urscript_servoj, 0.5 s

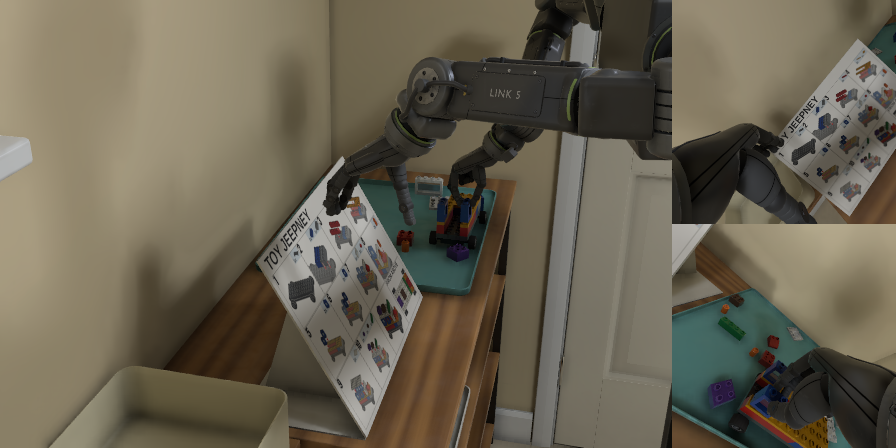R joints 71 84 -131 134 -6 -61 113, 310 -335 887, 1 -1 -100, 95 -31 1, 11, tips 14 26 104, 20 49 106, 6 49 105, -9 36 47, -18 35 43. L joints 119 73 -122 121 78 -48 28, 483 258 1119, 0 0 -100, -91 42 0, 81, tips 13 10 103, 18 -89 104, 3 -90 105, -11 -90 102, -24 -88 86. Torso joints 831. Base. Camera 465 1296 1570, 6 -91 -41, -100 -6 -1
servoj([1.2330, 1.4641, -2.2815, 2.3394, -0.1049, -1.0596, 1.9644]) # right
rq_move(222) # right
set_thumb([0.014, 0.026, 0.104]) # right
set_index([0.020, 0.049, 0.106]) # right
set_middle([0.006, 0.049, 0.105]) # right
set_ring([-0.009, 0.036, 0.047]) # right
set_little([-0.018, 0.035, 0.043]) # right
servoj([2.0688, 1.2801, -2.1206, 2.1201, 1.3650, -0.8456, 0.4832]) # left
rq_move(0) # left
set_thumb([0.013, 0.010, 0.103]) # left
set_index([0.018, -0.089, 0.104]) # left
set_middle([0.003, -0.090, 0.105]) # left
set_ring([-0.011, -0.090, 0.102]) # left
set_little([-0.024, -0.088, 0.086]) # left
set_torso([0.831])
set_base([0.000, 0.000, 0.0000])

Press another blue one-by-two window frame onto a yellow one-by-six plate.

servoj([1.1711, 1.4574, -2.2258, 2.3322, -0.1129, -1.0619, 1.9694]) # right
rq_move(255) # right
set_thumb([0.016, 0.044, 0.098]) # right
set_index([0.018, 0.037, 0.102]) # right
set_middle([0.004, 0.042, 0.101]) # right
set_little([-0.018, 0.034, 0.043]) # right
servoj([2.0696, 1.2796, -2.1201, 2.1199, 1.3660, -0.8466, 0.4834]) # left
set_base([0.000, 0.000, 0.0002])
